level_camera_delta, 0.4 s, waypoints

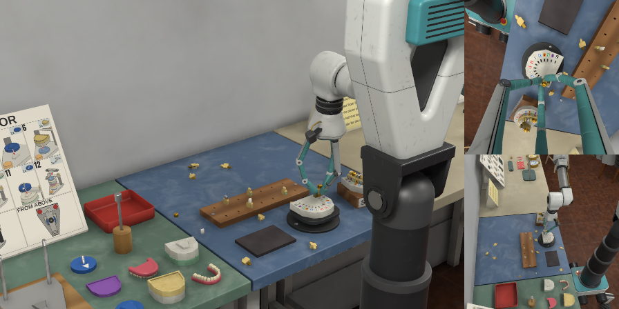R 198 795 1535, -3 100 6, -46 -7 88, 7, tips 0 -4 198, 12 6 199, -11 6 200. Base. Camera 869, 0 42 91, 100 1 0

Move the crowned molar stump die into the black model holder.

R499506503500500500493t500504498i488497496m514496495 B500500500
